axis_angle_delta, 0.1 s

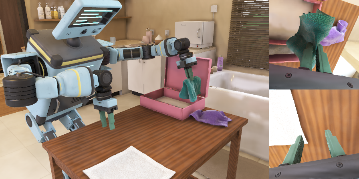R 463 -117 838, 13 -3 -99, -98 16 -14, 46. L 574 474 923, 32 -5 -94, 93 -17 33, 9. Base. Camera 1095 -743 1287, -58 75 -31, 80 60 -3

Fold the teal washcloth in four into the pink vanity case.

right position: 0.0 0.0 0.0
left position: -0.1 0.5 -2.5; rotation: -0.30 -0.92 0.24 2.1; gripper: 0.6
base: 0.0 0.0 0.0
